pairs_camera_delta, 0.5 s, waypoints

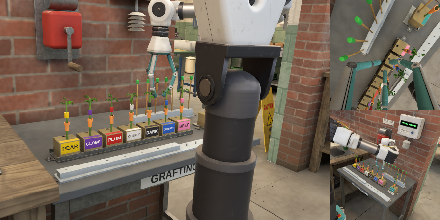R -27 -60 1155, -5 96 26, 60 24 -77, 29, tips 0 -21 199, 18 11 199, -18 11 199. Camera 401, 5 -96 -27

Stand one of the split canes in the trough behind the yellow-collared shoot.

position x=-67 y=-73 z=+47 rotation rx=+0.2 ry=+0.0 rz=+0.1 grip=-1 thumb thumb_x=+0 thumb_y=+0 thumb_z=+0 index index_x=+0 index_y=+0 index_z=+0 middle middle_x=+0 middle_y=+0 middle_z=+0
